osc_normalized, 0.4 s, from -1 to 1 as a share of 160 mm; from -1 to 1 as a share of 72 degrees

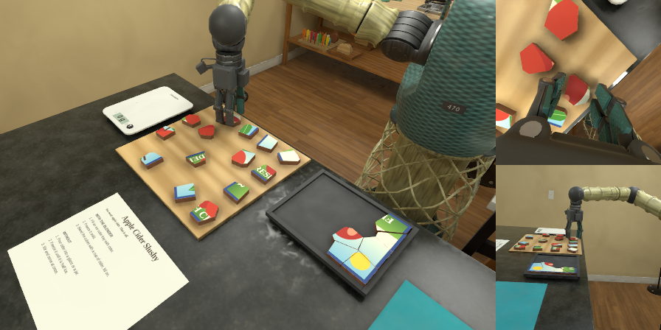R 649 -479 40, 1 -1 -100, -97 -24 -1, 55. Camera 1183 5 505, -58 -46 -68, -62 78 0

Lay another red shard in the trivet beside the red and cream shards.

[0.003, 0.001, -0.021, 0.000, 0.000, 0.000, 0.02]
